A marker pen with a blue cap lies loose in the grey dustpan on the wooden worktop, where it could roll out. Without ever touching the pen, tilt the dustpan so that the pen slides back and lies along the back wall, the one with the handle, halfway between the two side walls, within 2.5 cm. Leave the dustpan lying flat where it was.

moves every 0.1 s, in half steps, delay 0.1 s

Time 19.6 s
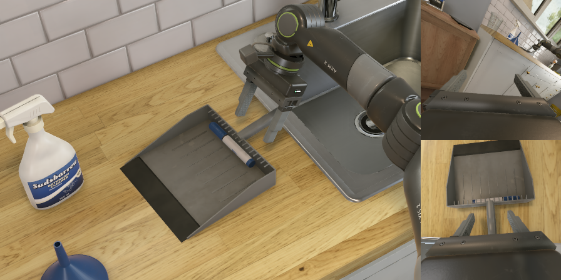C548 R509741476461588473442500582082e571704430 L409779232486507599589457516110e486753192

R524434510
R517454506
R510474503
hold
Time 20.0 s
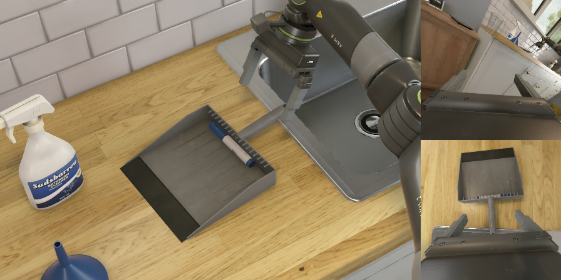C548 R513729479461588473442500582110e569697430 L409779232486507599589457516110e486753192

R503496497
hold
hold
hold
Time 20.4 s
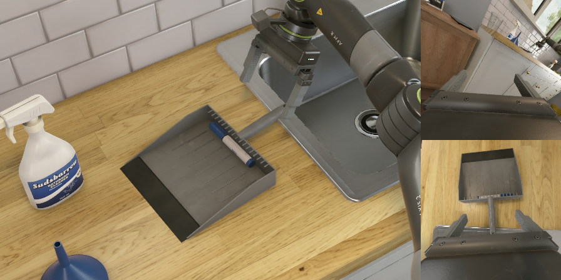C548 R513728479461588473442500582110e568696430 L409779232486507599589457516110e486753192

hold
hold
hold
hold
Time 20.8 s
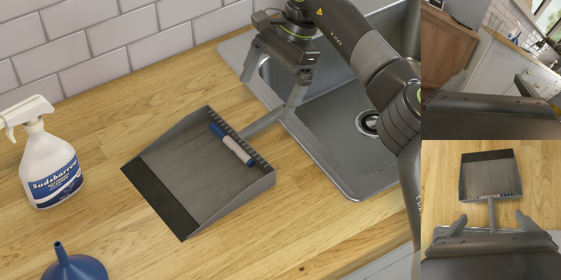C548 R513728479461588473442500582110e568696430 L409779232486507599589457516110e486753192

done
